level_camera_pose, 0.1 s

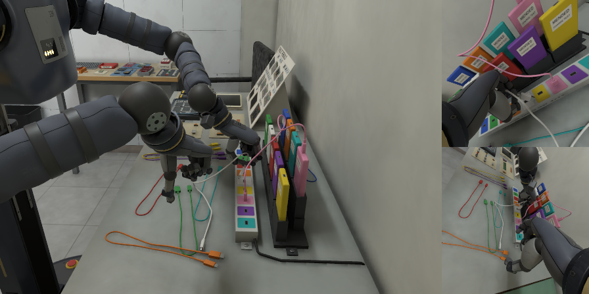R -71 352 550, 0 100 0, 46 0 89, 44, tips 15 7 120, 15 87 121, 6 44 74, -10 40 66, -21 39 60. L 71 448 800, 7 100 0, -100 7 4, 0, tips 17 -41 105, 20 -50 107, 7 -46 62, -10 -43 56, -22 -42 51. Base. Camera 1265, 0 44 90, 100 -1 0
R482588387500600500546500589044t500500500i500500500m500500500r500500500l500500500 L518612450507600500400507504000t500500500i500500500m500500500r500500500l500500500 B500500500

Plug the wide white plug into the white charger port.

R483588389499600502546499589041t500502498i500496494m500500499l501499500 L518611450508600501400508505000t502490494i502510493
